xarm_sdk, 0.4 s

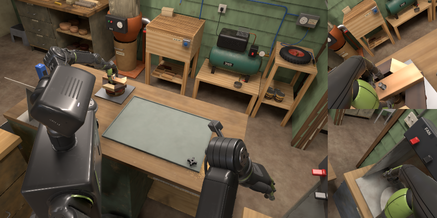R 490 -198 430, 0 0 -100, 100 0 0, 96, tips 15 -12 123, 21 106 124, 4 106 125, -13 107 122, -28 104 102. L 159 802 112, 16 -6 -98, -54 -84 -4, 29, tips 15 -16 124, 15 -77 125, 7 -43 70, -10 -41 61, -21 -39 55. Base. Camera 185 -458 991, 18 72 -67, 98 -19 7
right.set_servo_cartesian([489.6, -198.1, 429.9, -179.9, 0.0, 90.0])
right.set_gripper_position(850)
right.move_thumb(14.9, -12.0, 123.1)
right.move_index(21.1, 105.6, 124.2)
right.move_middle(3.9, 106.3, 125.3)
right.move_ring(-12.5, 106.7, 121.6)
right.move_little(-28.1, 104.4, 102.2)
left.set_servo_cartesian([159.0, 801.6, 112.5, -177.9, -9.8, -33.1])
left.set_gripper_position(260)
left.move_thumb(15.1, -15.9, 124.1)
left.move_index(14.8, -77.4, 125.3)
left.move_middle(6.6, -43.1, 70.0)
left.move_ring(-10.2, -41.0, 61.1)
left.move_little(-21.4, -39.2, 55.0)
base.move(0.0, 0.0, 0.0)

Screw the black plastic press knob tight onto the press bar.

right.set_servo_cartesian([489.6, -197.8, 429.9, -179.8, 0.0, 90.0])
left.set_servo_cartesian([158.9, 802.3, 120.3, -177.9, -9.8, -33.1])
left.set_gripper_position(271)
left.move_thumb(15.2, -15.4, 124.1)
left.move_index(14.8, -77.5, 125.2)
left.move_middle(6.6, -43.2, 73.7)
left.move_ring(-10.2, -40.8, 64.2)
left.move_little(-21.3, -39.0, 57.8)
